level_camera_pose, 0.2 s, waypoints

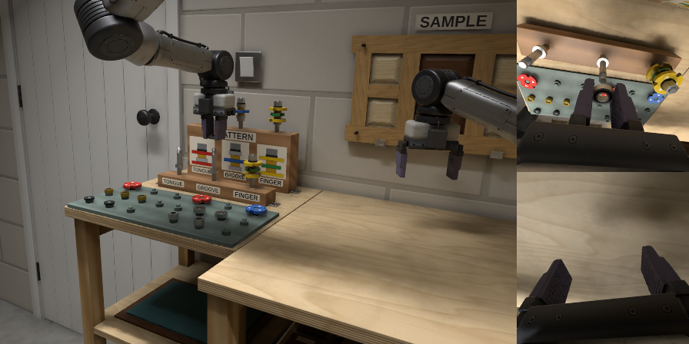R 358 197 856, 0 100 0, 100 0 -8, 94. L -109 165 1077, 0 100 0, 88 0 -47, 25. Base. Camera 325, 1 24 97, 100 -3 0
R590549464500600500600500492094 L473541519500600500588500453025 B500500500

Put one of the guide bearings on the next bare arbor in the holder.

L473542519500600500588500453017
